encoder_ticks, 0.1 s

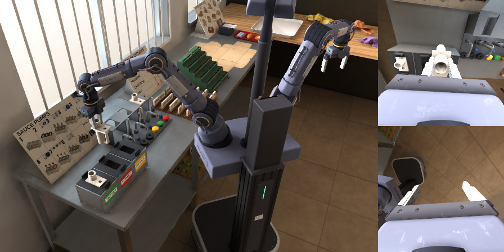R joints 42 -6 -20 87 -11 80 -62, 182 -566 377, 0 0 -100, 0 -100 0, 110. L joints 53 22 -28 68 7 75 -34, 199 688 278, 1 -4 -100, 71 -71 4, 33. Torso joints 579. Base. Camera -1102 655 1232, 75 -24 -62, -30 -95 0
2523,1985,1822,3042,1919,2960,1346,110,2651,2293,1728,2819,2132,2903,1663,33,579,0,0,2048

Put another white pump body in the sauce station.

2524,1985,1821,3042,1919,2960,1346,110,2708,2251,1716,2867,2140,2898,1584,22,579,0,0,2048
